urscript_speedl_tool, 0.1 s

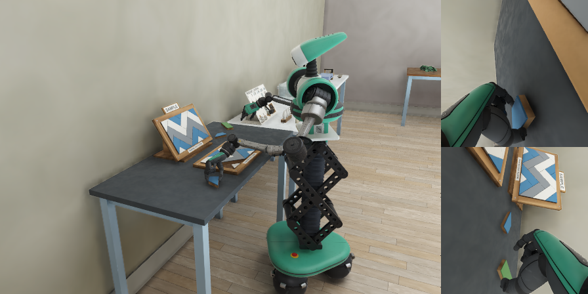R 163 659 2335, -30 76 57, -89 0 -46, 39, tips 15 9 124, 15 84 126, 7 43 74, -10 40 66, -21 39 59. L -56 748 1556, -3 77 -64, 100 0 -5, 28, tips 15 -16 124, 14 -74 125, 6 -43 66, -9 -40 59, -21 -39 53. Base. Camera 773, -1 35 94, 100 3 0

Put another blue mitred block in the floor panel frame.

speedl(in_tool([0.000, 0.000, 0.000, 0.00, 0.00, 0.00]), a=5) # right
rq_move(149) # right
set_thumb([0.000, 0.000, 0.000]) # right
set_index([0.000, 0.000, 0.000]) # right
set_middle([0.000, 0.000, 0.000]) # right
set_ring([0.000, 0.000, 0.000]) # right
set_little([0.000, 0.000, 0.000]) # right
speedl(in_tool([-0.038, 0.015, -0.111, 0.00, 0.00, 0.00]), a=5) # left
rq_move(221) # left
set_thumb([0.000, 0.000, 0.000]) # left
set_index([0.000, 0.000, 0.000]) # left
set_middle([0.000, 0.000, -0.009]) # left
set_ring([-0.009, -0.009, -0.011]) # left
set_little([-0.003, -0.008, -0.011]) # left
set_base([0.000, 0.000, 0.00])
